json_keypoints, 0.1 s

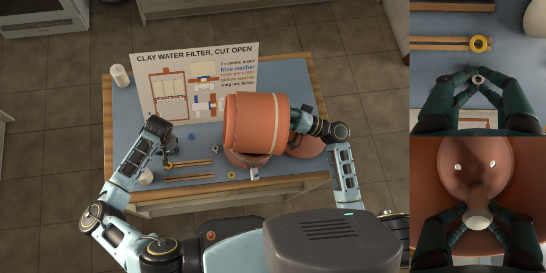R 462 -76 1097, 36 91 21, -59 5 80, 34, tips 19 -25 131, 19 25 130, -19 24 130, -19 -24 131. L 450 256 852, 0 0 -100, -1 100 0, 0, tips 19 7 130, 19 -7 130, -19 -6 131, -19 8 130. Base. Camera 116 150 1941, 32 -3 -95, -11 -99 0
{"right": {"points": [418.1, -185.0, 1071.6, 477.6, -77.3, 1075.5, 445.5, -74.8, 1118.9], "thumb": [18.8, -25.3, 130.7], "index": [18.6, 24.9, 130.2], "middle": [-18.6, 24.2, 130.3], "ring": [-18.6, -24.5, 130.6]}, "left": {"points": [450.4, 256.4, 971.8, 450.2, 266.3, 851.8, 450.3, 246.3, 851.8], "thumb": [18.9, 6.8, 129.6], "index": [18.6, -7.0, 130.2], "middle": [-18.6, -5.6, 130.5], "ring": [-18.6, 8.3, 130.5]}, "base": [0.0, 0.0, 0.000]}

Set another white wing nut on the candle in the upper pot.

{"right": {"points": [418.2, -184.3, 1071.7, 473.2, -76.3, 1082.0, 450.1, -74.5, 1113.2], "thumb": [17.8, -9.0, 125.8], "index": [22.6, -0.1, 120.1], "middle": [-14.6, 0.2, 121.3], "ring": [-14.6, 1.5, 120.6]}, "left": {"points": [449.4, 255.9, 979.2, 450.2, 265.6, 859.1, 450.3, 245.6, 859.2], "thumb": [18.1, -10.1, 119.7], "index": [18.6, 21.0, 111.8], "middle": [-18.6, 23.4, 111.8], "ring": [-18.6, -20.8, 111.9]}}
